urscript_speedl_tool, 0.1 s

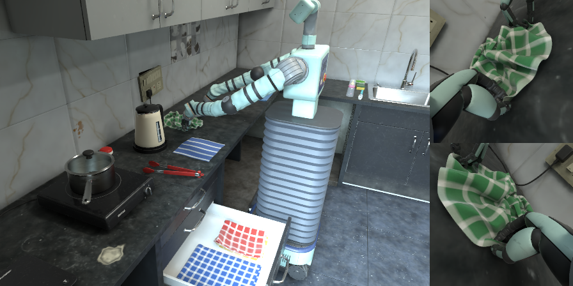R -85 766 1885, -4 100 -1, -98 -4 -18, 0, tips 14 35 103, 18 47 104, 3 47 103. L -151 766 1695, -2 100 4, 50 5 -86, 0, tips 13 -36 102, 17 -45 103, 4 -47 103. Base. Camera 1597, 1 45 89, 100 -2 0

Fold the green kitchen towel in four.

speedl(in_tool([0.000, 0.000, 0.000, 0.00, 0.00, 0.00]), a=5) # right
rq_move(255) # right
set_thumb([0.001, 0.011, -0.021]) # right
set_index([-0.001, -0.011, -0.010]) # right
set_middle([-0.001, -0.018, -0.013]) # right
speedl(in_tool([0.010, -0.005, 0.005, 0.00, 0.00, 0.00]), a=5) # left
rq_move(255) # left
set_thumb([-0.001, -0.019, -0.012]) # left
set_index([-0.005, 0.004, -0.011]) # left
set_middle([-0.001, 0.019, -0.007]) # left
set_base([0.000, 0.000, 0.00])
